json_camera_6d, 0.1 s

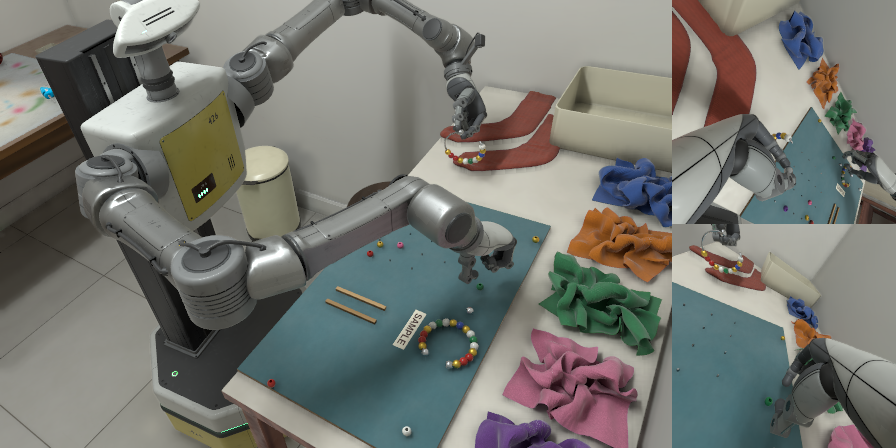R 268 88 976, 12 74 66, 86 -41 31, 10, tips 17 32 122, 18 69 124, 6 47 80, -11 43 71. L 281 -211 1194, -42 74 -52, -67 -64 -37, 1, tips 17 -39 134, 17 -63 135, 7 -49 68, -11 -47 60. Camera 786, -11 -75 -65
{"right": {"position": [0.268, 0.088, 0.976], "rotation": [-0.503, -0.524, 0.687, 0.856, -0.413, 0.312], "gripper": 0.010, "thumb": [0.017, 0.032, 0.122], "index": [0.018, 0.069, 0.124], "middle": [0.006, 0.047, 0.080], "ring": [-0.011, 0.043, 0.071]}, "left": {"position": [0.281, -0.211, 1.194], "rotation": [0.613, -0.193, -0.766, -0.669, -0.643, -0.373], "gripper": 0.001, "thumb": [0.017, -0.039, 0.134], "index": [0.017, -0.063, 0.135], "middle": [0.007, -0.049, 0.068], "ring": [-0.011, -0.047, 0.060]}}

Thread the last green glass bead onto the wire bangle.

{"right": {"position": [0.268, 0.090, 0.978], "rotation": [-0.502, -0.523, 0.689, 0.856, -0.412, 0.312], "gripper": 0.010, "thumb": [0.017, 0.032, 0.122], "index": [0.019, 0.069, 0.123], "middle": [0.006, 0.047, 0.080], "ring": [-0.011, 0.044, 0.071]}, "left": {"position": [0.281, -0.211, 1.194], "rotation": [0.613, -0.193, -0.766, -0.669, -0.643, -0.373], "gripper": 0.000, "thumb": [0.025, -0.054, 0.129], "index": [0.020, -0.046, 0.128], "middle": [0.007, -0.049, 0.068], "ring": [-0.011, -0.047, 0.060]}}
